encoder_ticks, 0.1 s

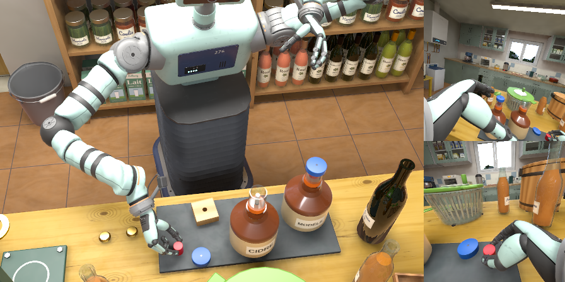R joints 61 67 -38 101 -146 51 -96, 686 -220 40, 34 67 -65, 89 -46 0, 11, tips 13 22 105, 13 55 106, 5 36 61. L joints -3 111 75 139 104 -72 148, 418 164 344, 47 -74 -49, -88 -46 -15, 81, tips 13 10 103, 18 -89 104, 3 -89 105. Torso joints 115. Base. Camera 1214 -262 1085, -61 16 -77, 26 97 -1
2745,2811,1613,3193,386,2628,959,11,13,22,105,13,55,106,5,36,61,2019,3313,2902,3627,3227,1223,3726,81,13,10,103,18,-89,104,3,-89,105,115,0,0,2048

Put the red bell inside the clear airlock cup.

2752,2813,1613,3197,388,2636,958,0,13,30,103,13,47,104,5,36,59,2019,3313,2902,3627,3227,1223,3726,81,13,10,103,18,-89,104,3,-89,105,115,0,0,2048
